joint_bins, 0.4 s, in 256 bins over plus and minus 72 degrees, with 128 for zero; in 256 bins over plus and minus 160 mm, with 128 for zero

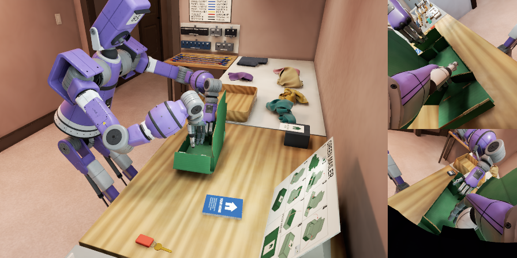R joints 79 26 -35 88 74 -102 -52, 519 -109 127, 2 -14 -99, -8 99 -14, 17, tips 15 31 124, 22 62 125, 4 63 125, -13 64 122. L joints 85 42 -61 94 82 -78 -42, 500 143 61, 0 23 -97, -8 97 23, 0, tips 64 -96 80, 23 -80 105, 5 -84 111, -13 -78 106. Torso joints 412. Base. Camera 843 -1032 701, -29 84 -46, 94 33 -1

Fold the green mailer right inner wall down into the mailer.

124 132 133 126 133 130 121 50 128 129 129 127 128 128 128 128 128 129 127 127 128 128 128 128 128 128 128 0 128 128 128 128 128 128 128 128 128 128 128 128 128 128 128 128
